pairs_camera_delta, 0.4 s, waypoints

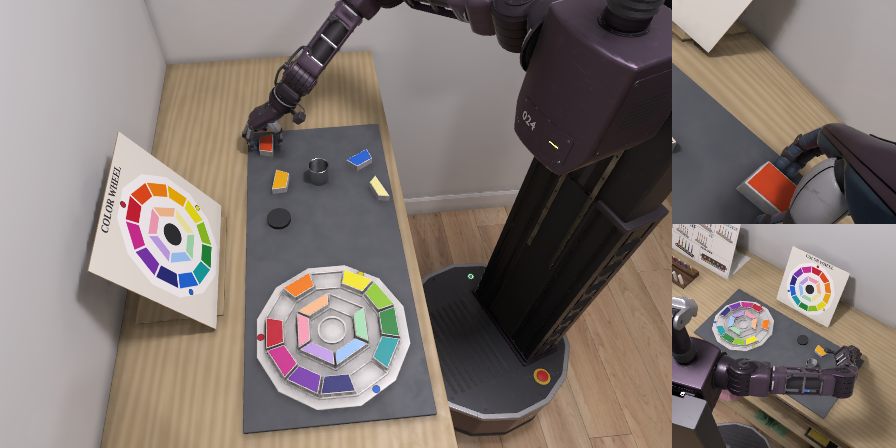R -170 -195 1219, 2 59 81, -100 7 -3, 45, tips 13 11 105, 20 68 105, 5 68 105, -8 33 56, -18 32 50. Base. Camera 893, -2 -59 -81

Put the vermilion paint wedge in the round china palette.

position x=+0 y=+0 z=+0 grip=-30 thumb thumb_x=+0 thumb_y=+10 thumb_z=+0 index index_x=+0 index_y=-8 index_z=+0 middle middle_x=+0 middle_y=-8 middle_z=+0 ring ring_x=+0 ring_y=+1 ring_z=-1 little little_x=+0 little_y=+0 little_z=+0 | base forward=+0 left=+0 turn_left=+0.0
